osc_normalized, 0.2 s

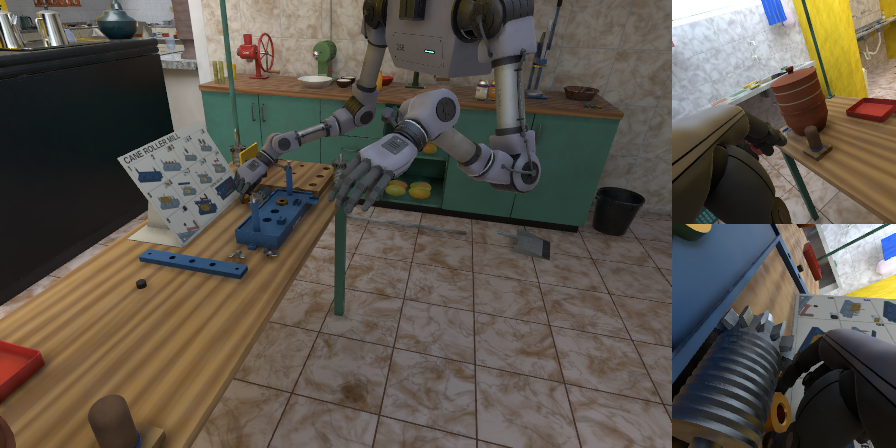R 469 -409 28, 34 -30 -89, 80 59 11, 19, tips 13 22 124, 22 68 125, 5 44 67, -12 41 59, -27 37 54. L 458 326 324, 39 -15 -91, -86 -41 -30, 96, tips 15 12 123, 26 -105 124, 5 -106 125, -16 -106 122, -40 -102 103. Base. Camera 821 917 645, -42 -77 -48, -88 48 1

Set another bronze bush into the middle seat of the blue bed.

[-0.001, 0.001, 0.045, 0.000, 0.000, 0.007, 0.92, 0.002, 0.007, -0.006, 0.000, -0.010, -0.005, 0.000, 0.000, -0.011, -0.001, 0.006, -0.010, 0.000, 0.004, -0.008, 0.000, 0.000, 0.000, 0.000, 0.000, 0.000, -1.00, 0.000, 0.000, 0.000, 0.000, 0.000, 0.000, 0.000, 0.000, 0.000, 0.000, 0.000, 0.000, 0.000, 0.000, 0.000, 0.000, 0.000, 0.000]
